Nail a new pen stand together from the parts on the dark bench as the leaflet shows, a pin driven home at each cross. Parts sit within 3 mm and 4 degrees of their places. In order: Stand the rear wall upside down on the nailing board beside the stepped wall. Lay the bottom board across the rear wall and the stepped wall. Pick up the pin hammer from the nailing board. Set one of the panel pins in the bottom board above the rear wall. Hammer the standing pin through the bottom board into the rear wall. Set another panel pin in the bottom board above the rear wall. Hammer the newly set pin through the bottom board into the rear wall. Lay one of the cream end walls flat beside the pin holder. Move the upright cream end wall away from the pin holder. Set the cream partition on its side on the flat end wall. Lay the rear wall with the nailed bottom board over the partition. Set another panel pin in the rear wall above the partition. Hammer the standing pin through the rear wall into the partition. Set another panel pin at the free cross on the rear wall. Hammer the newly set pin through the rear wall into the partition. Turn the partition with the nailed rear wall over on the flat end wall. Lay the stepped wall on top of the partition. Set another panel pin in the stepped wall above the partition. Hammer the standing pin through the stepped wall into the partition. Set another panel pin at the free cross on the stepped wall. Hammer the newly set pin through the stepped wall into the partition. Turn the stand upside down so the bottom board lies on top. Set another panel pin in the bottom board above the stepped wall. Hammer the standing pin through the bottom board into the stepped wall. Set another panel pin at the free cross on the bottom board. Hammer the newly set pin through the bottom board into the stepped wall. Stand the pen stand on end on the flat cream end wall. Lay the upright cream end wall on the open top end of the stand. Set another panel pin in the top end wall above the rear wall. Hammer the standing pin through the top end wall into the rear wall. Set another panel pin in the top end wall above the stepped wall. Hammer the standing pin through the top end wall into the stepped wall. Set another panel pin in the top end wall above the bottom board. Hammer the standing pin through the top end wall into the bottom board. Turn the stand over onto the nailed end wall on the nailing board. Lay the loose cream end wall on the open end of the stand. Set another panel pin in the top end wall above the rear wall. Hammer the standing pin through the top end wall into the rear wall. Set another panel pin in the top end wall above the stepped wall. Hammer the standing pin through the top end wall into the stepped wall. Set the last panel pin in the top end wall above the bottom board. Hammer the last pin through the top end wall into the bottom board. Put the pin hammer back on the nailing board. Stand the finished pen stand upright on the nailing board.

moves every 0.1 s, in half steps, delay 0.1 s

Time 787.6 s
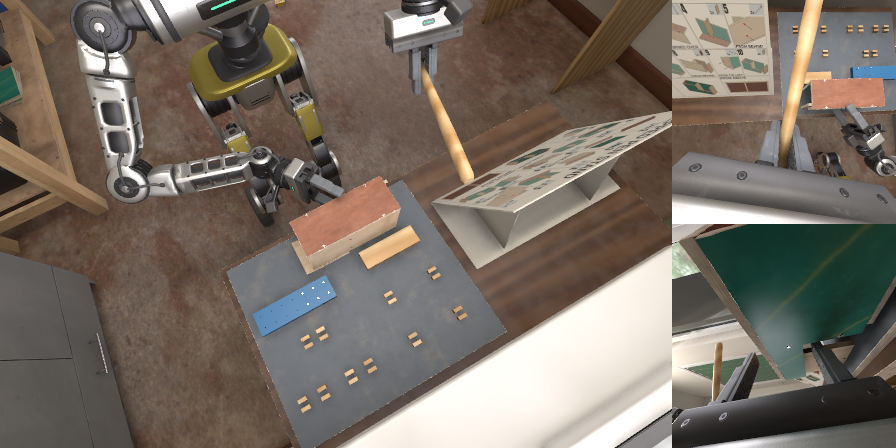C570 R494676325587498450501600497071e377666337 L530627357513592462403504476012e558605435

hold
hold
R498500500500502500460
R500500500500502500460
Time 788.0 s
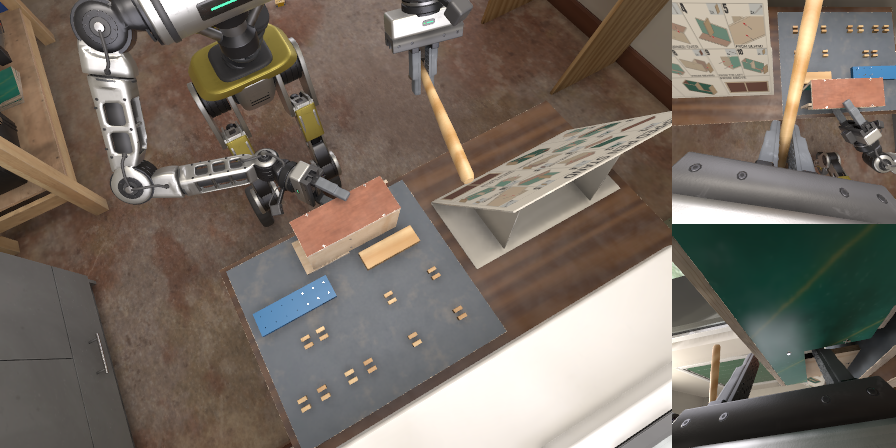C570 R496676324587498450501600497071e379666336 L530627357513592462403504476012e558605435

R500500502500500500460
R500500502500498500460
R500500502500500500460
R500500500500500500460
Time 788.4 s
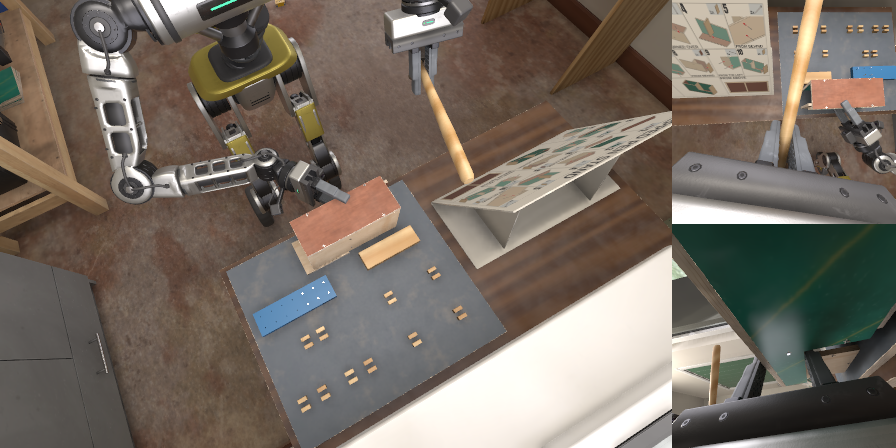C570 R496676324587498450501600497047e379667337 L530627357513592462403504476012e558605435

hold
hold
hold
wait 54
R498486502
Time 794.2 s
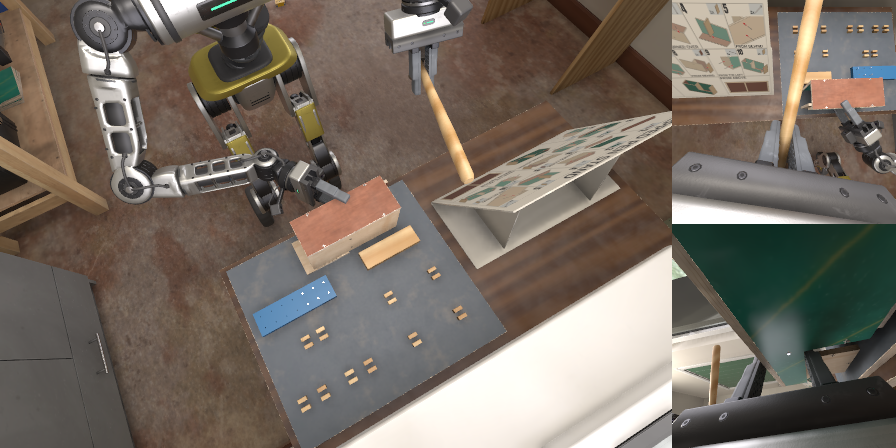C570 R496676324587498450501600497047e379667337 L530627357513592462403504476012e558605435

R497468505
R499444504
R500428502
R500406500e506466468
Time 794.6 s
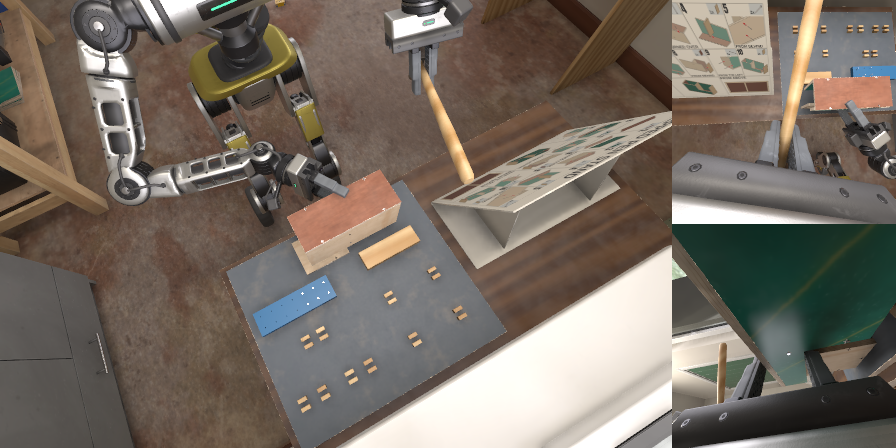C570 R496668325587499450501600498047e378665335 L530627357513592462403504476012e558605435

R496394499e507456462
R482402491e492452463
R463422481
R435454462
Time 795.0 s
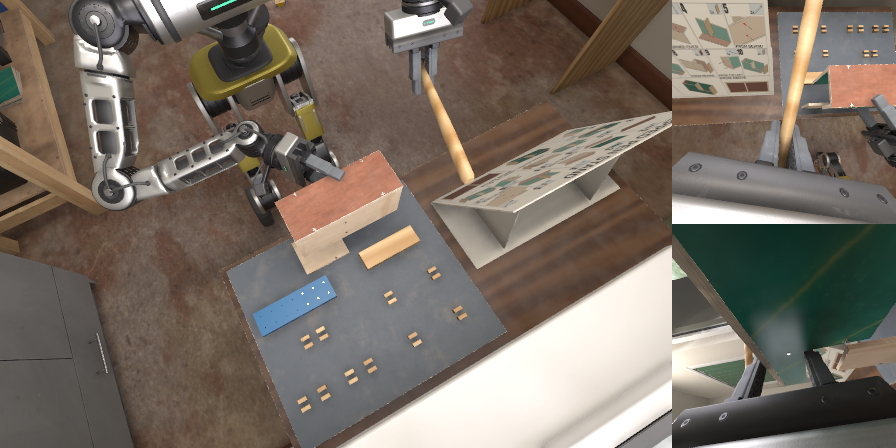C570 R493648323587499450500600498047e378657328 L530627357513592462403504476012e558605435

R416482450496500501500
R412502448490500512500
R426508456483500528500
R458512474476500542500
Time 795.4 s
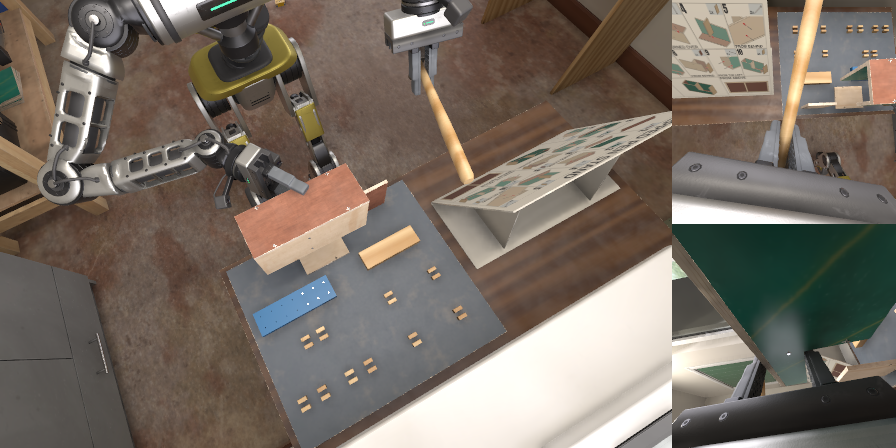C570 R476645313587502450494600494047e360647327 L530627357513592462403504476012e558605435

R486514491471500551500
R502516500468500555500e528444466
R504516501468500555500
R502516502468500555500
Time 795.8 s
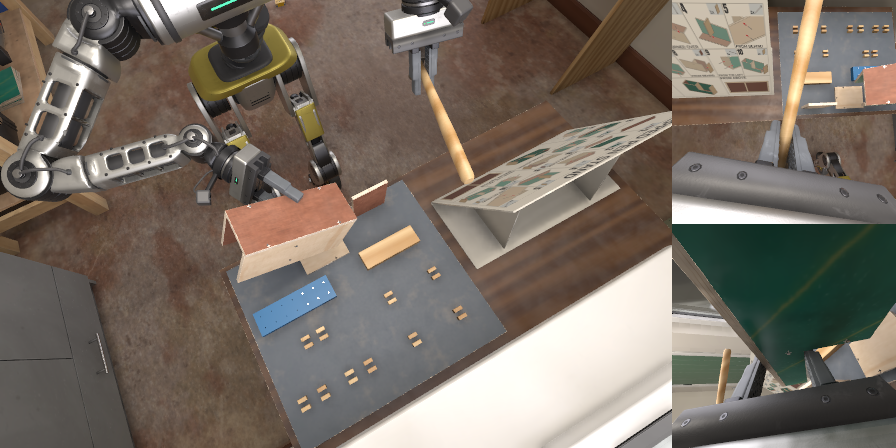C570 R473649311582524447458587475047e357633322 L530627357513592462403504476012e558605435

R500516502468500555500
R500514500468500555500
R500512498470500555500
R500512498470500555500
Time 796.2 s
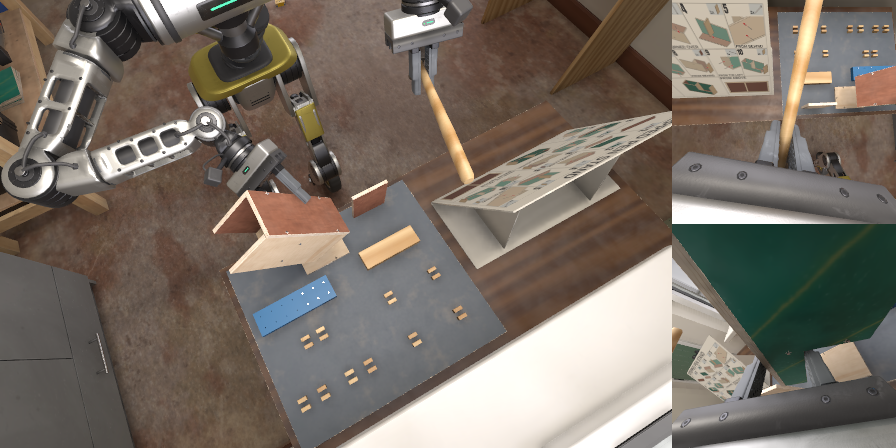C570 R473652311567543440428556459047e368625316 L530627357513592462403504476012e558605435

R500512500468500555500
R507520503468500555500e590466490
R516532509471500551500
R532552518482500532500
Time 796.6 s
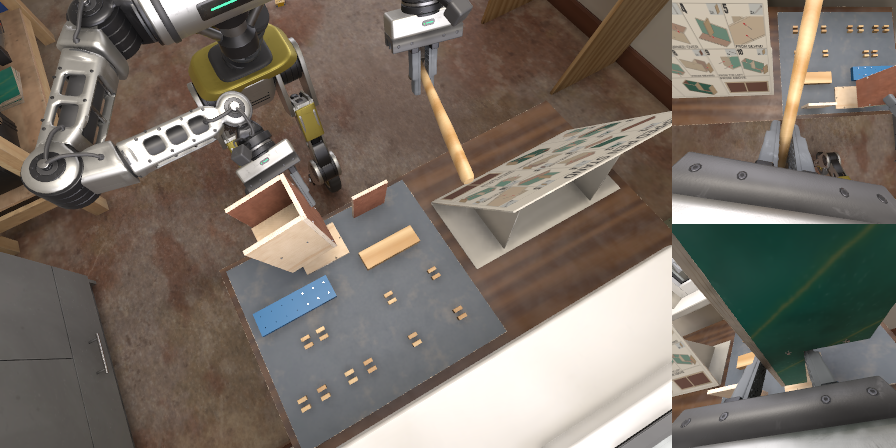C570 R474656311547552429414512451047e384618313 L530627357513592462403504476012e558605435

R544568526493500514500
R533566520497500505500
R517550511
R505526505
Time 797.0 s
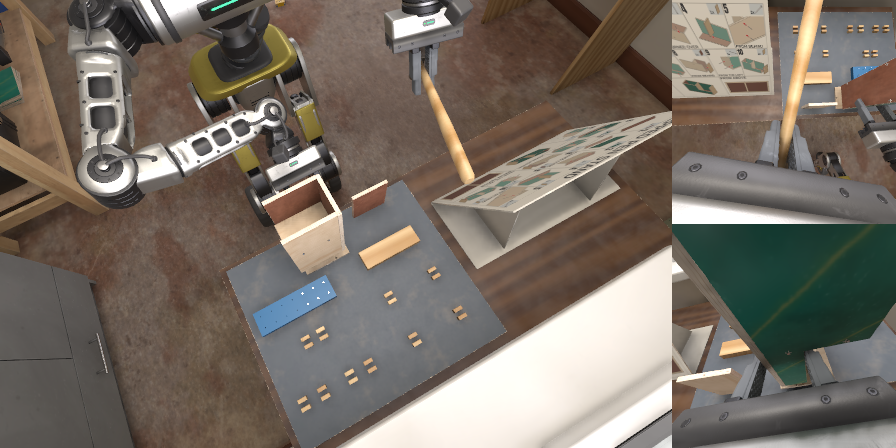C570 R481670315541553426413499451047e401623315 L531627357513592462403504476012e558605435

R500508502500500498500
hold
hold
hold
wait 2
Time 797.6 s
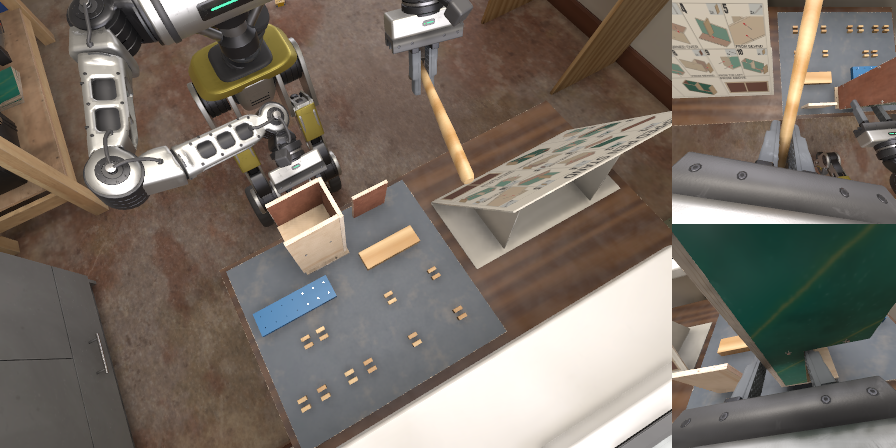C570 R481672316541553426413500451047e402625315 L530627357513592462403504476012e558605435

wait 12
R502506498498498498500
R501514496498496498500
R499516496
R500510500
R500506500
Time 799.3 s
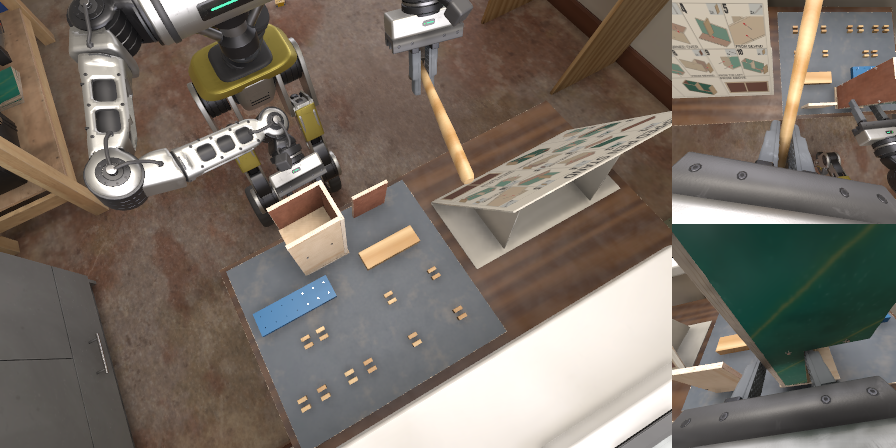C570 R481675315543553427414500449047e401626316 L530627357513592462403504476012e558605435

hold
hold
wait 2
R498500500500500500524
hold
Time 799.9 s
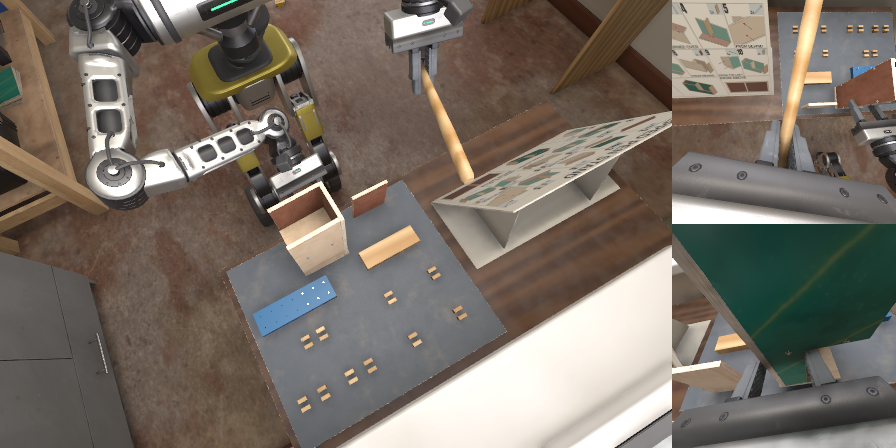C570 R481675315543553427414500449047e401627316 L530627357513592462403504476012e558605435

hold
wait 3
R500500502
R495490513
R483478528
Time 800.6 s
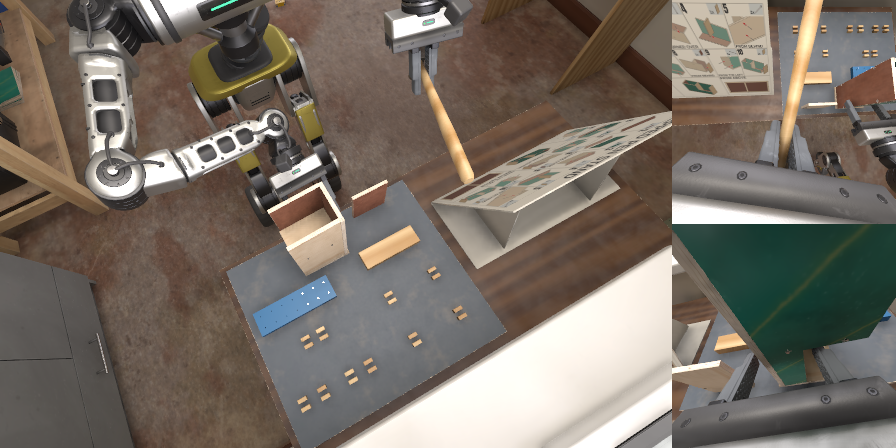C570 R481675315543553427414500449071e401627316 L530627357513592462403504476012e558605435

R474466544
R468460553
R471464551
R479472537
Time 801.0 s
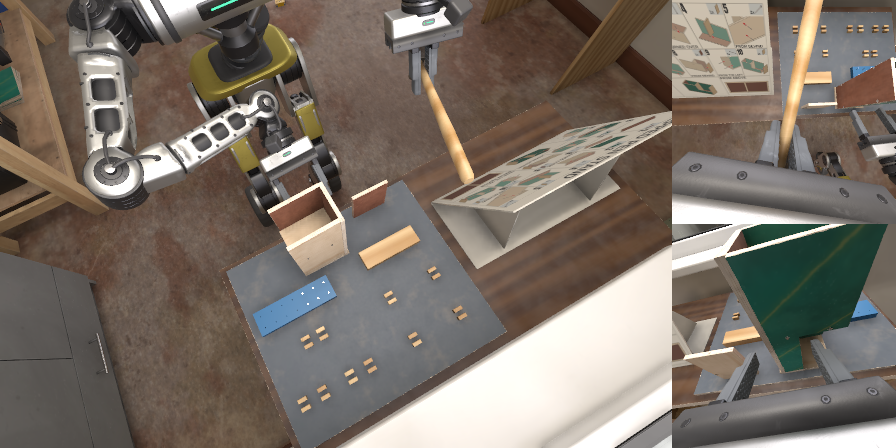C570 R476669324543553427414500449071e401625315 L530627357513592462403504476012e558605435

R488484521
R496494509
hold
hold
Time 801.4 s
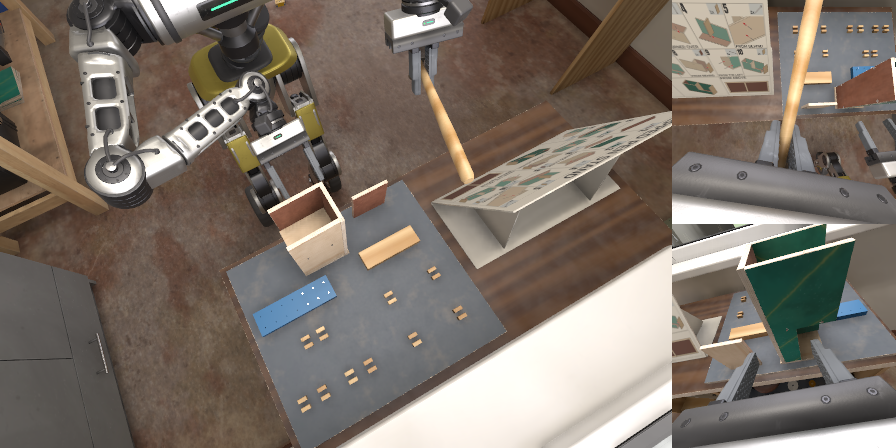C570 R473665329543553427414500449071e403625316 L530627357513592462403504476012e558605435

hold
R502500500
R507498503500498498500
R515496505499494494500
R526494509500490492500
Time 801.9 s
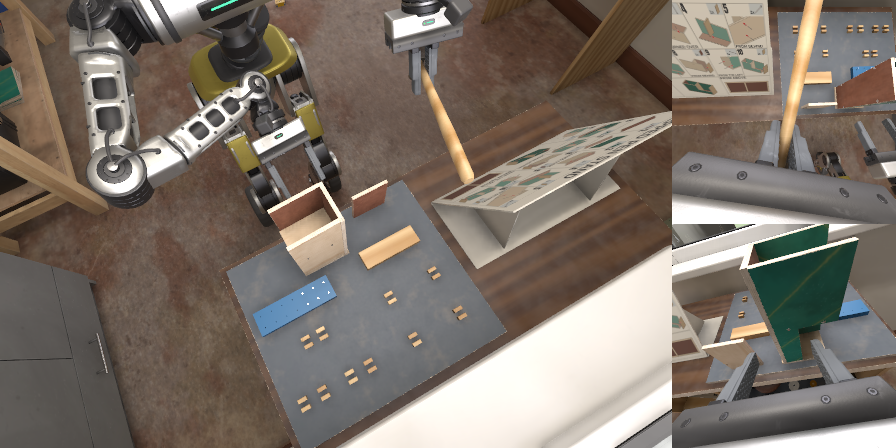C570 R474665329544552427414501448071e403625316 L530627357513592462403504476012e558605435

R535490513500484490500
R544484518499480486500
R551480522499478484500e504502501
R559476527498474482500e502508502
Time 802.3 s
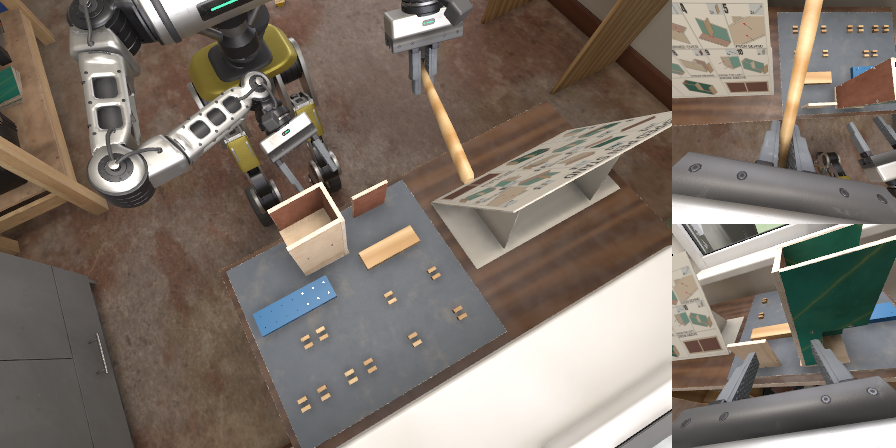C570 R483662332557547433422508438071e404624316 L530627357513592462403504476012e558605435

R562470534496468480500e500510502
R566464542495464476500
R568456552493460475500
R567448560489456474500e507502503 L500498500
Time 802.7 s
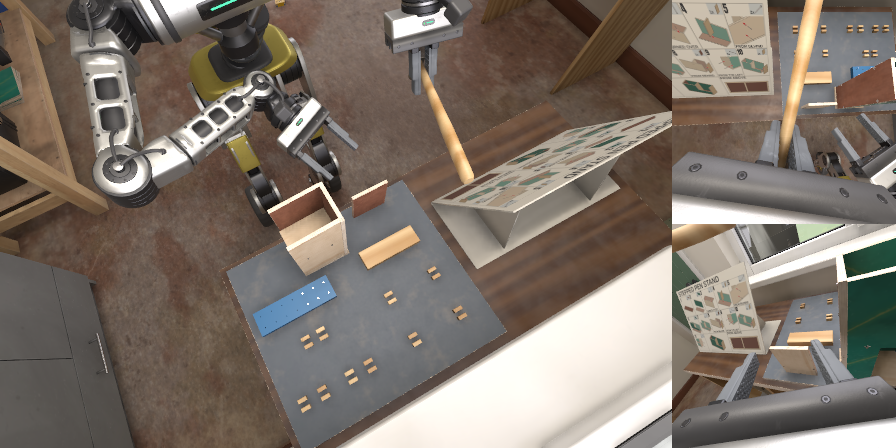C570 R496656340578535448440516422071e405625316 L530627357513592462403504476012e558605435

R564444567485454475500e505510503
R558442574482450473500e505512505
R550440586478448472500e507508503
R537440594474446473500e507506503
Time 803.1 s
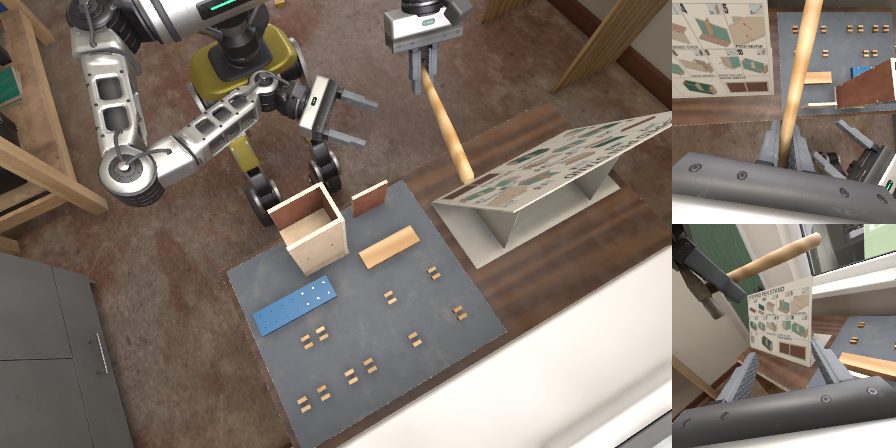C570 R509644355596514476474514405071e407626317 L530627357513592462403504476012e558605435

R527442601468444474500e507506503
R515452605464442475500e507510505
R502464610458442476500e507508503
R490476610454442477500e507508503
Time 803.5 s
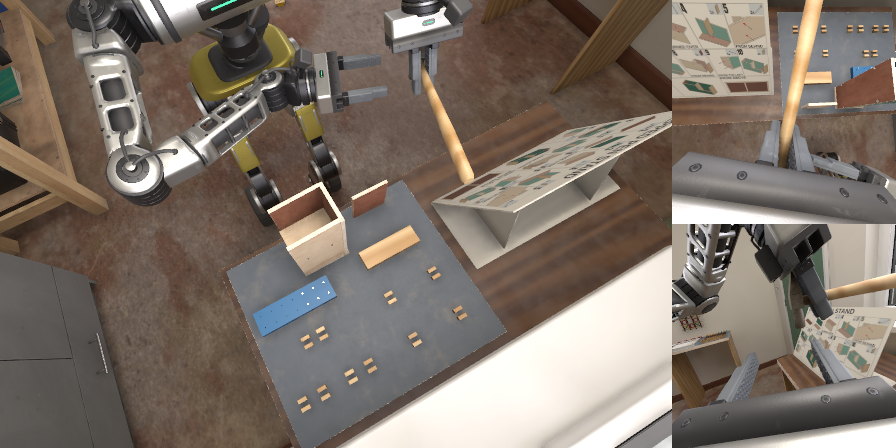C570 R515633376599495515515492401071e409628318 L530627357513592462403504476012e558605435

R478492604451442477500e507508505
R469510598445444481500e507510505
R463530587442446483500e509510506
R458546576440448486500
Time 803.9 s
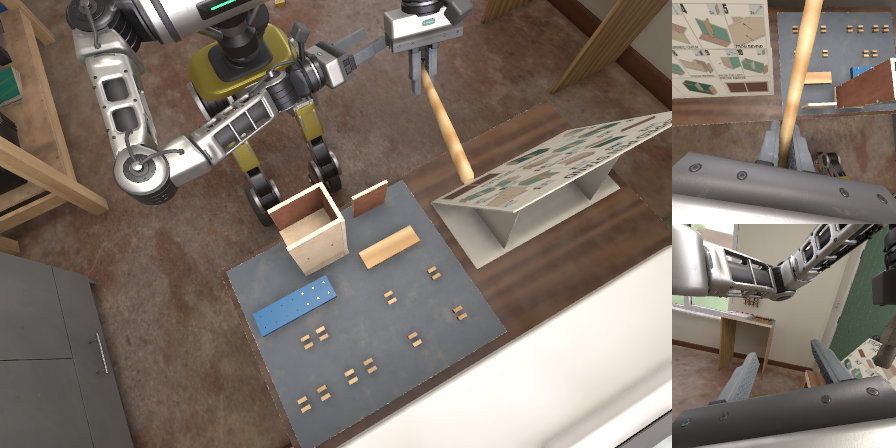C570 R510632398582495556548453426071e411629319 L530627357513592462403504476012e558605435

R457562562437450490500
R455574548436452495500e516502507
R457582529435456501500e518500507
R459588510434462507500e522494508
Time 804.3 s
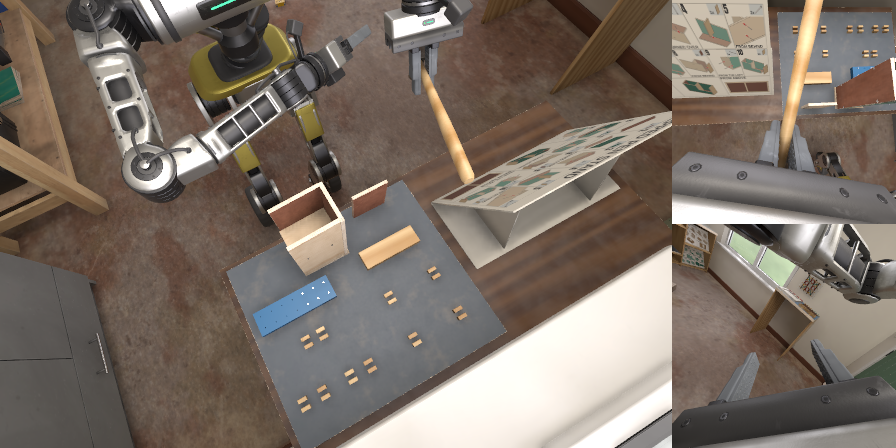C570 R500646410558522579562425476071e414630320 L530626357513592462403504476012e558605435

R465588489433468512500e526482507
R473584469431474512500e526480507
R481576449431482514500e526482509
R488566433431490514500e526480509
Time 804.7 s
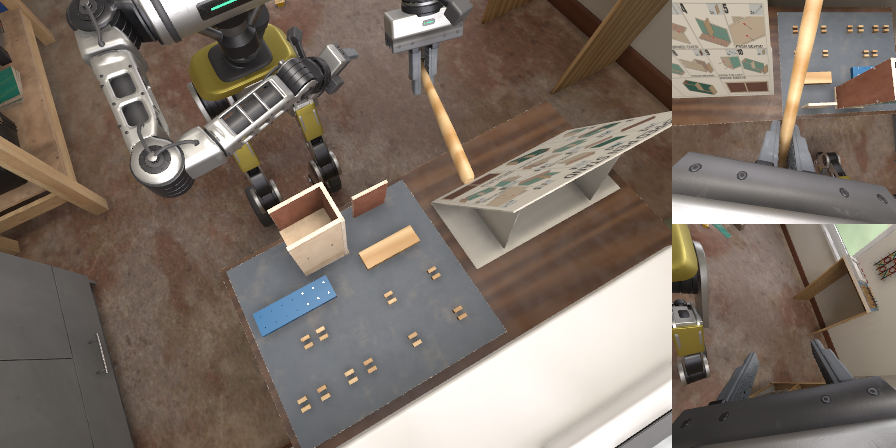C570 R494664407538563568567431527071e418628322 L530627357513592462403504476012e558605435

R496554421433498512500e524482509
R503538412435502509500e525484511
R506522407436506509500e522484510
R508510407440512506500e520482508
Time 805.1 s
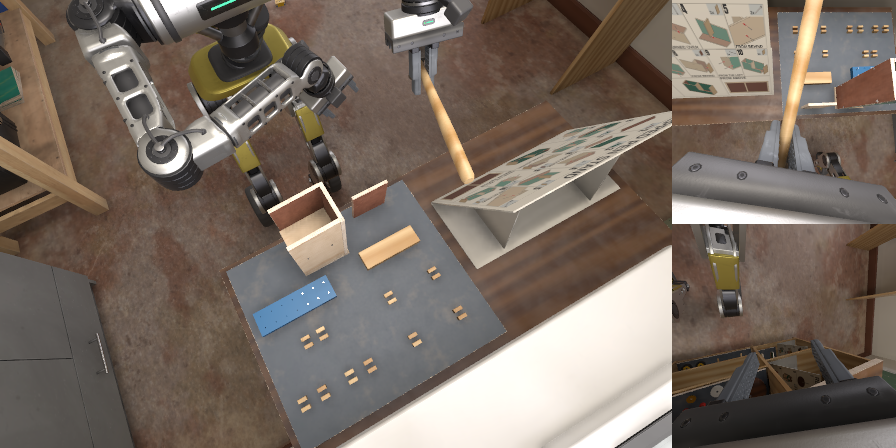C570 R494674389531590530571457556071e423624324 L530626357513592462403504476012e558605435

R508498411445514503500e520482510
R507486415449516502500e516484507
R507478423453516501500e518488511
R506474429457516499500e514490507
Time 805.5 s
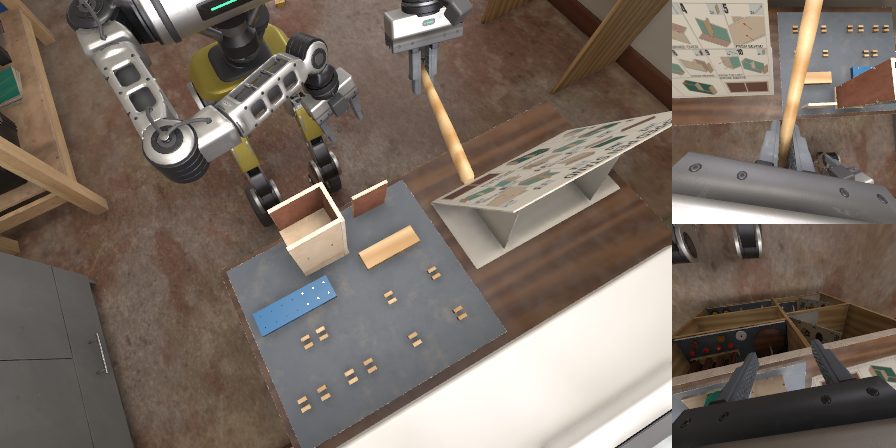C570 R495673371529595490578482559071e427621325 L530627357513592462403504476012e558605435

R506470438463516497500e514492509
R502470449469516496500e512490508
R501470457473514497500e512490508
R501474463477512497500e509492506
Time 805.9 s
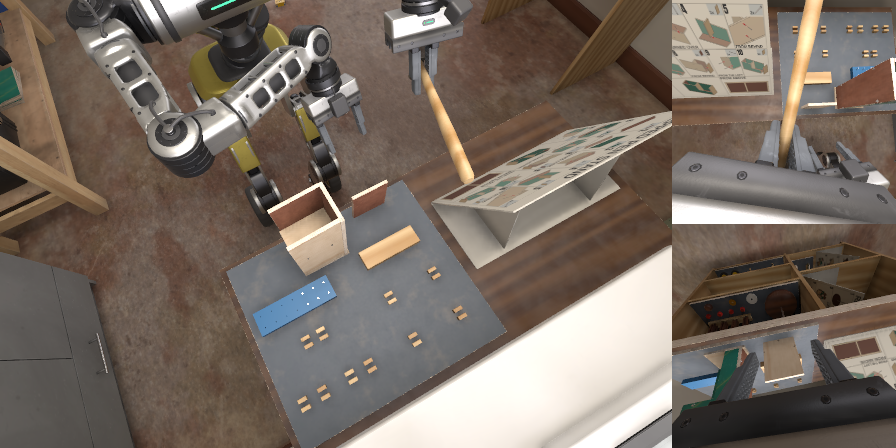C570 R496667358528588462585495553071e430619327 L530626357513592462403504476012e558605435

R500478471481510498500e507496505
R498484482487508498500e505498503
R498488488491506498500e502498502
R499494494
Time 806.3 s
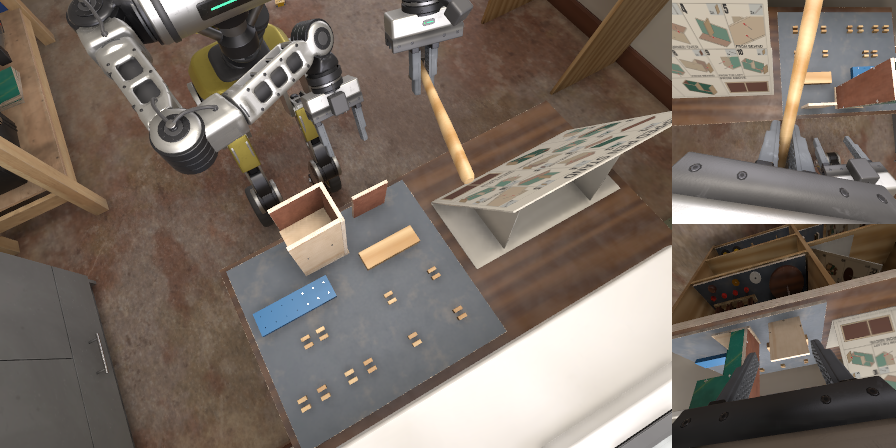C570 R496663353527582450588500547071e431618328 L530627357513592462403504476012e558605435

hold
hold
B505500505
B517500518
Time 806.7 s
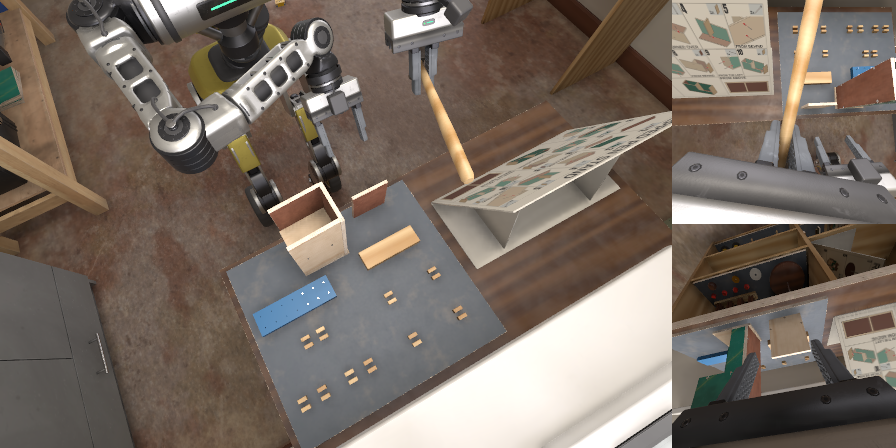C570 R496662352527582449589500546071e432617328 L530627357513592462403504476012e558605435

B530501532
B536501538
L504500499 B530501531
B515500515
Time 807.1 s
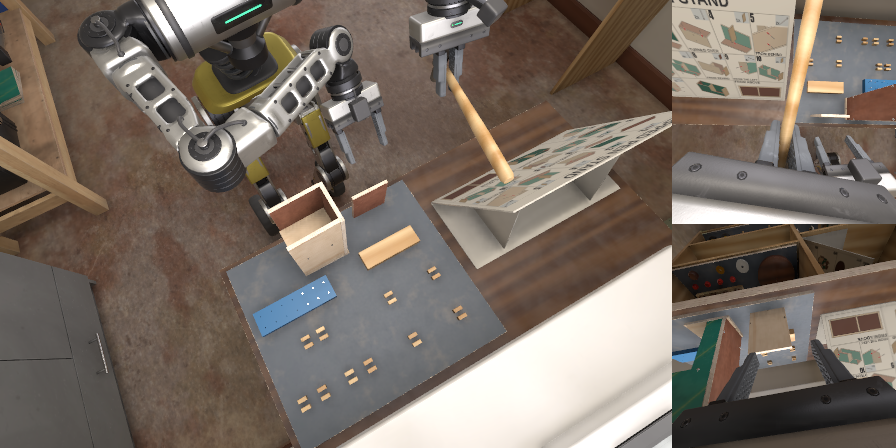C570 R509662348531582451584500554071e444617320 L543627356516592463405503468012e562605436

L495496503
hold
hold
hold
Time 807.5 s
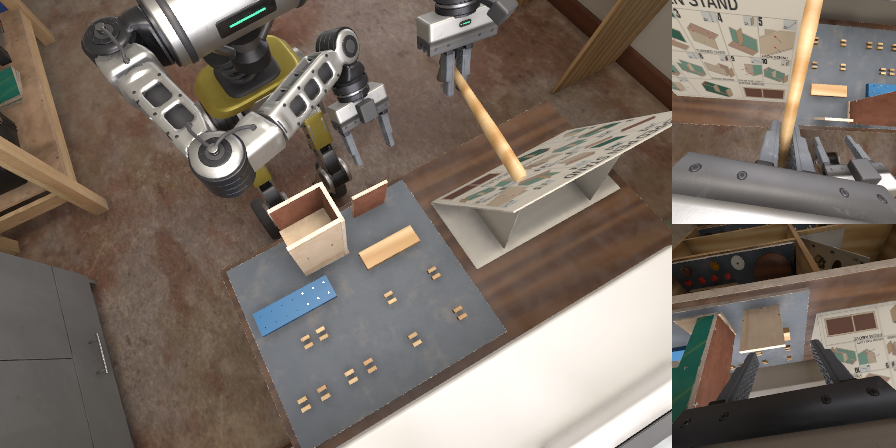C570 R511662347532582452583500555071e449617317 L544626356517591463406504466012e564605436

hold
hold
R492516491500504500532e495496495
R483536479500506500500e487490488
R475554466500510500500
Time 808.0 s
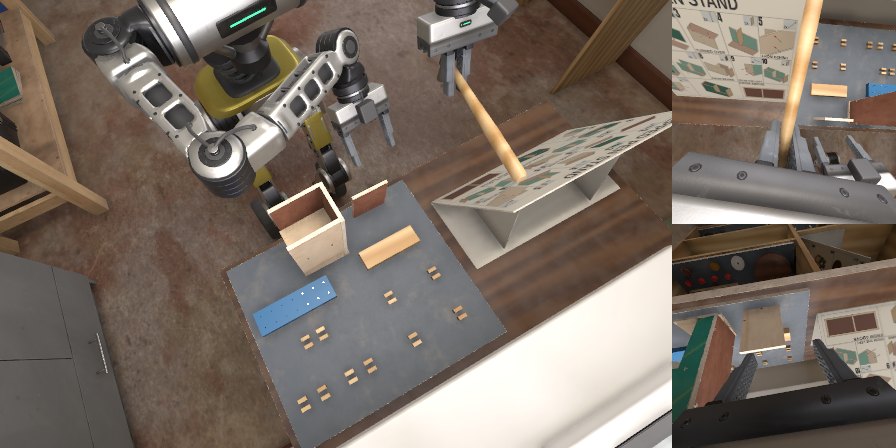C570 R510663347531582452584500555092e449617317 L544627356517592463406504466012e564605436

R470562463500512500500
R473556469500510500500
R481538477500508500500
R490520490
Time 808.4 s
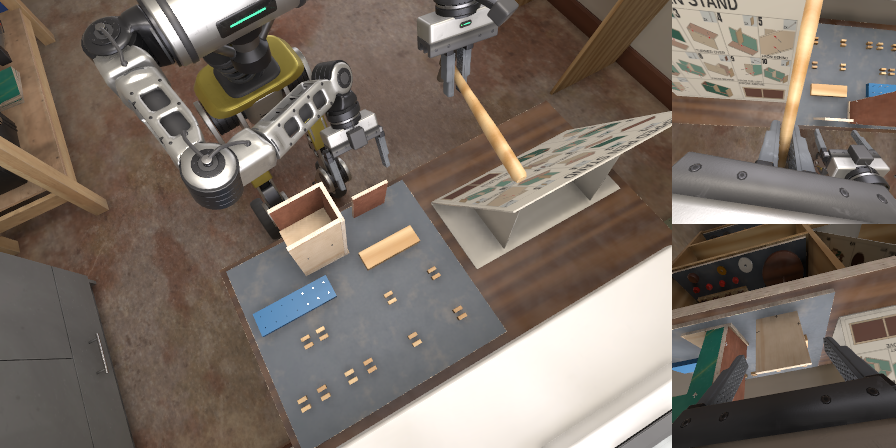C570 R505675340528581449588500548103e444620313 L544627356517592463406504467012e564605436

R497506496
hold
hold
R505512493
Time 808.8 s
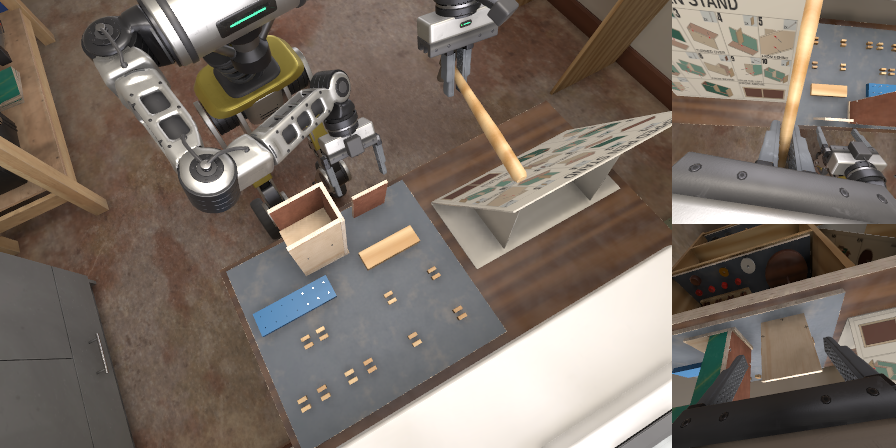C570 R504678338527582449588500547103e443621312 L544627356517592463406504466012e564605436

R511524485
R512532479
R512534479502498500500
R511532482
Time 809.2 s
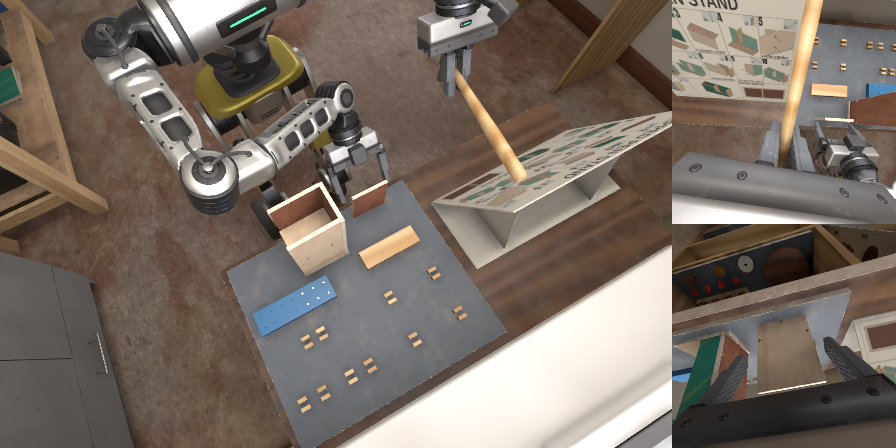C570 R506683335527582449588500547103e442623312 L544627356517592463406504466012e564605436

R507524486500500500500
R505512493
R502504498
R500500500
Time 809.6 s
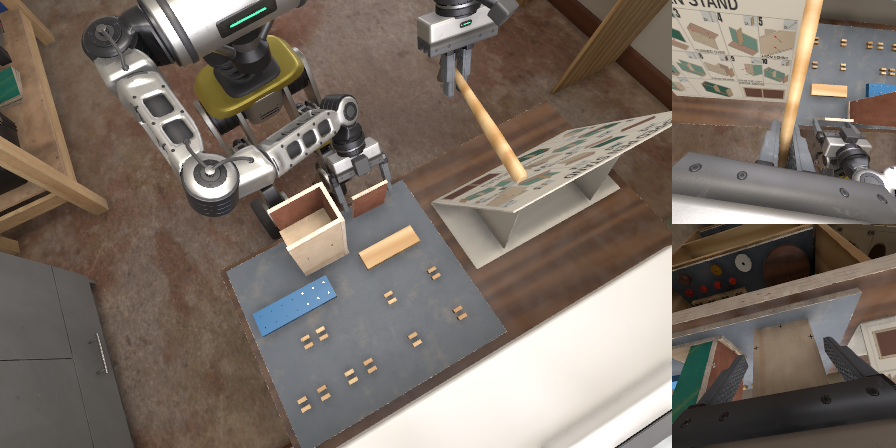C570 R507687332527582449588500547103e442625312 L544627356517592463406504466012e564605436

R498500500500500500460
R500500500500500500460
R500500500500500500460
R500500500500500500490
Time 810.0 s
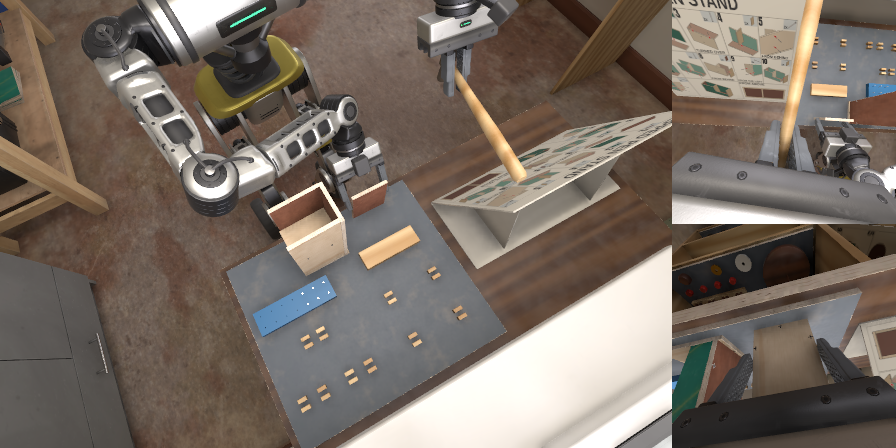C570 R507687332527582449588500547086e442625312 L544627356517592463406504466012e564605436

R500500500500500500490
R500500500500500500490
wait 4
R500476500
R500448500
R500418500
R500400498
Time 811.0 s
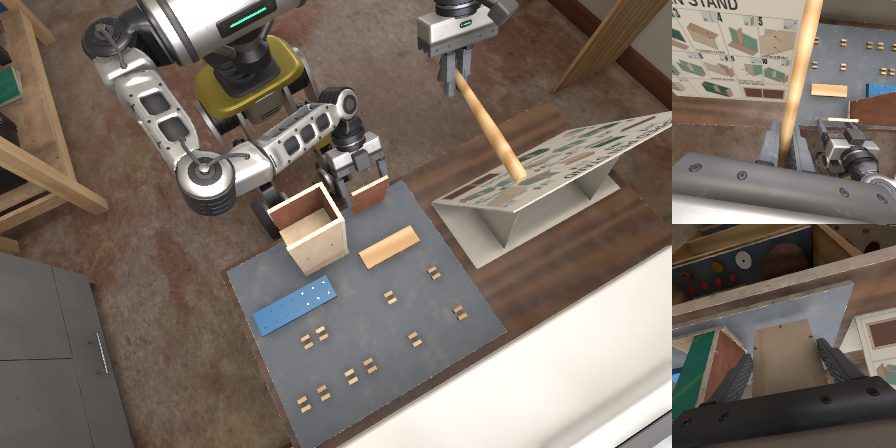C570 R507680332527582449588500547086e442622311 L544627356517592463406504466012e564605436

R500390498e496446493
R500388500e498446498
R500388500e496430501
R500386500e495412507
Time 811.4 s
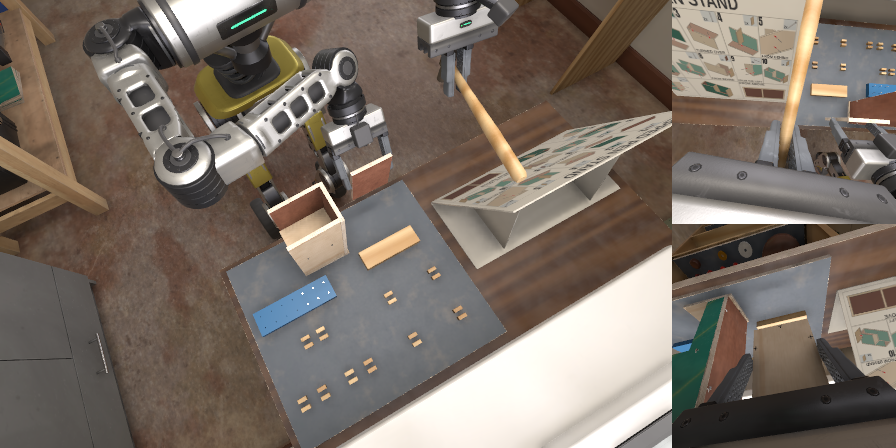C570 R507657332527582450588500547086e441611310 L544627356517592463406504466012e564605436

R500388500e488398513
R498392498502502500500e481400516
R490406492517508494500e462426502
R480430484533516491500e447468480
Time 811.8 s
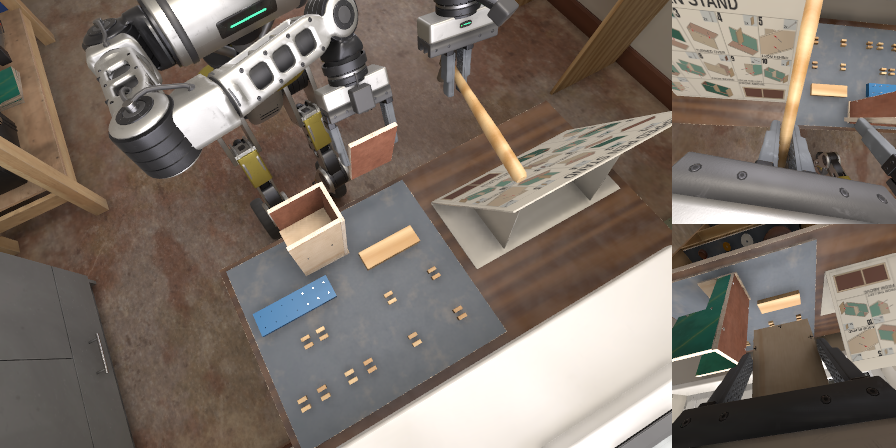C570 R507633332527583451589499546086e438591312 L544627356517592463406504466012e564605436

R471466475544524487500
R468496474552528485500
R468510474554530485500
R468510474552530485500
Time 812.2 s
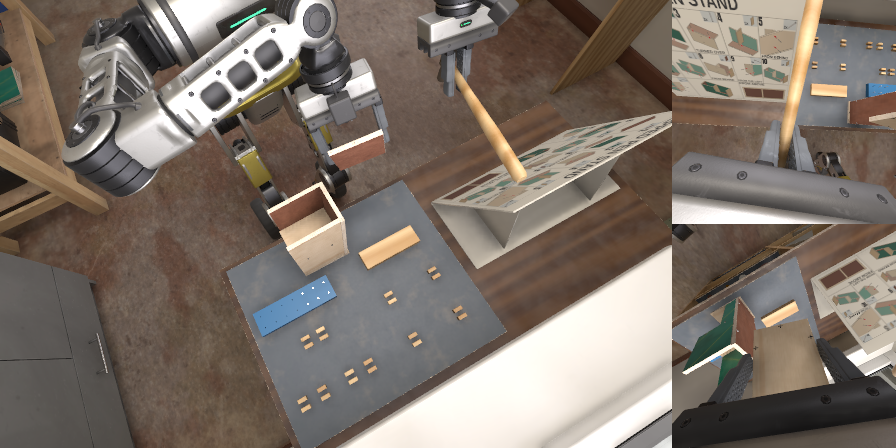C570 R501627327529593476594477525086e426590306 L544627356516592463406504466012e564605436

R469508476552532485500
R471508475552534485500
R471506475553536487500e437558480
R471506475551536488500
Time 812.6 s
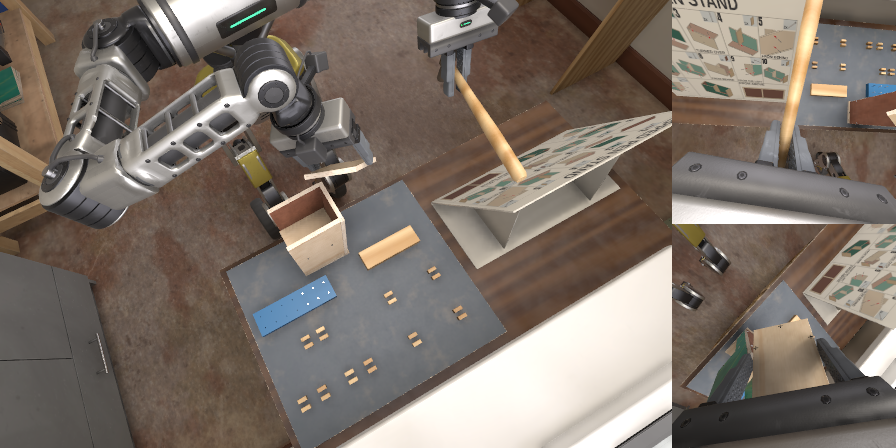C570 R494629322537593505593464490086e411601299 L544627356516592463406504466012e564605436

R472506473551536490500
R472504473551536490500
R474502473549536490500
R474502473549536490500
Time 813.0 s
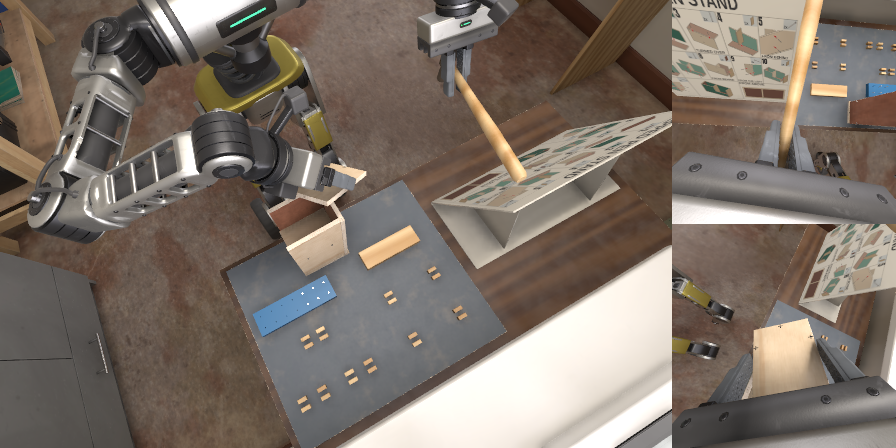C570 R488630316549583527582468453086e397612296 L544627356516592463406504466012e564605436

R472502471549538490500
R471502469549538492500
R473508469549538492500
R476518470545536493500
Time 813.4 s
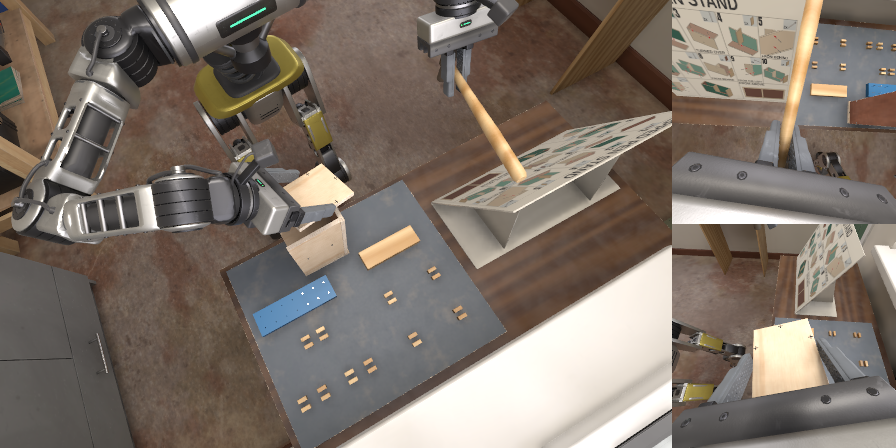C570 R482630310563567539563486423086e383619298 L544627356516592463406504467012e564605436

R484532481530524496500
R492538491514510497500
R500526498
R500510500
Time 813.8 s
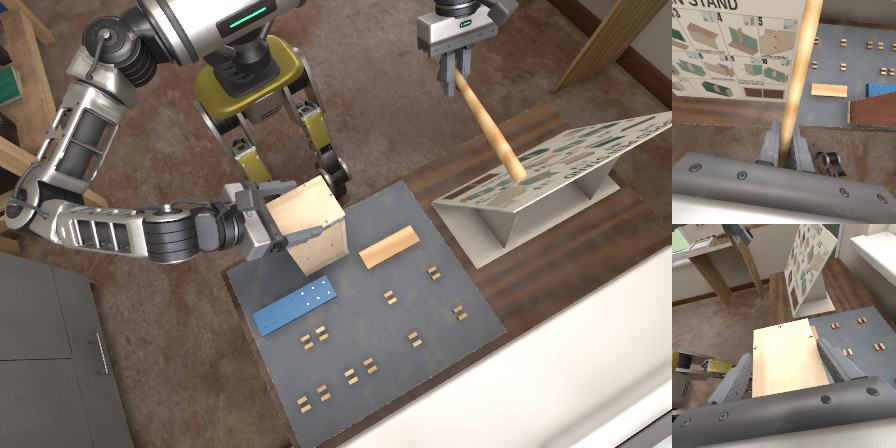C570 R479637306571557541550500414086e374625302 L544627356517592463406504466012e564605436

hold
hold
R498506500
R498514500
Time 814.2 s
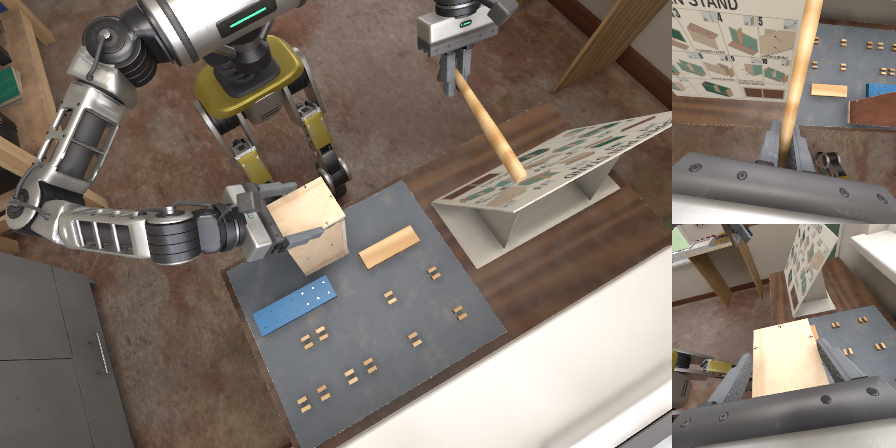C570 R479637306571557541550500414086e374626302 L544627356517592463406504466012e564605436

R498516500
R498512500
hold
R500502500
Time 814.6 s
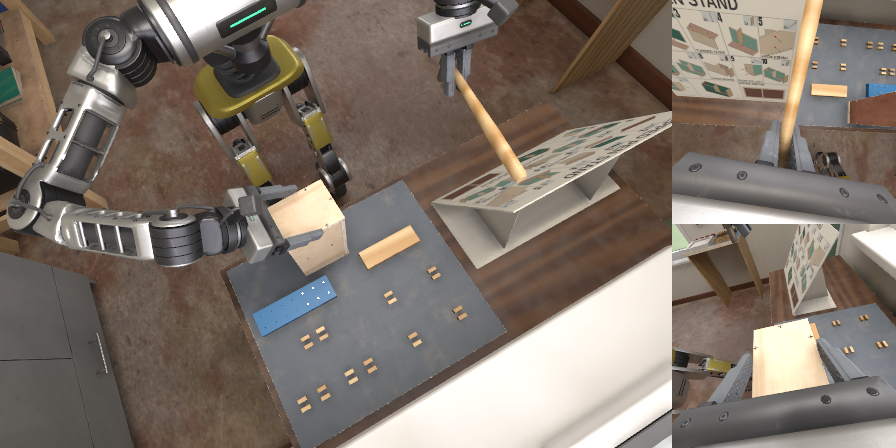C570 R479640306571557541550500414086e373626302 L544627356517592463406504466012e564605436

hold
hold
R500502500498500500516
hold
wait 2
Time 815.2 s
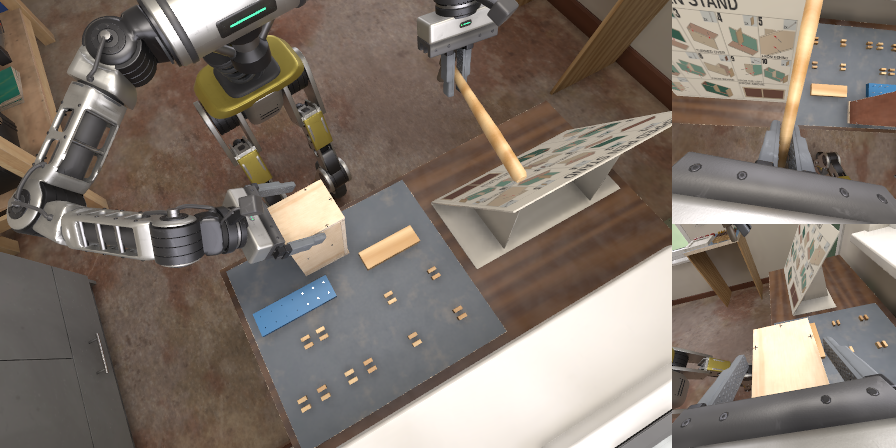C570 R479640306571557541550500414102e373627302 L544627356517592463406504466012e564605436

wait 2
R491492496
R477480488
R468472482
R468474482
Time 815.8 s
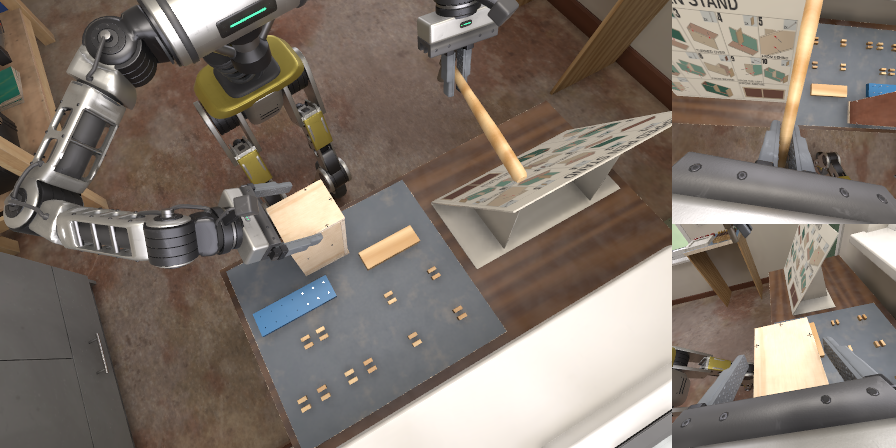C570 R477638305571557541550499414102e371626303 L544627356517592463406504466012e564605436

R477480486502500500500
R489490494
hold
hold
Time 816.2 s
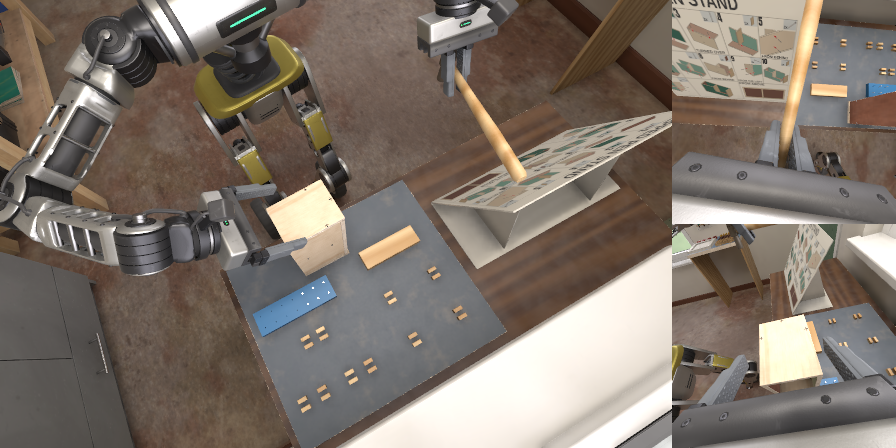C570 R472634302571557541550500414102e368624304 L544627356517592463406504466012e564605436

R500500500
R493500487500504498460 L492498489500502500500
R483498467501514496460 L476498470500504500500
R470498441504528489460 L455496448500506500500
R457498419505540485460 L438494427500510500500
